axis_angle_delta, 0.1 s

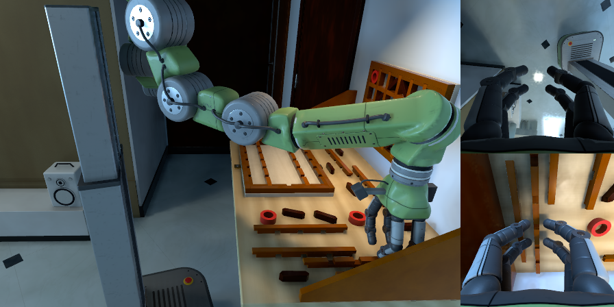R 440 -597 49, 0 1 -100, 26 97 1, 20, tips 18 -18 147, 18 18 147, -18 18 147, -18 -18 147. L 205 480 57, 1 0 -100, -18 -98 0, 30, tips 18 23 147, 18 -23 147, -18 -23 147, -18 23 147. Base. Camera 20 -927 445, 27 86 -43, 96 -29 1

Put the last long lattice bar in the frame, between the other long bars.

right position: 0.0 0.1 -0.8; gripper: 2.0; thumb: 0.0 0.0 0.0; index: 0.0 0.0 0.0; middle: 0.0 0.0 0.0; ring: 0.0 0.0 0.0
left position: 0.0 0.0 0.0; rotation: -0.66 -0.75 -0.03 0.1; gripper: 3.0; thumb: 0.0 0.0 0.0; index: 0.0 0.0 0.0; middle: 0.0 0.0 0.0; ring: 0.0 0.0 0.0
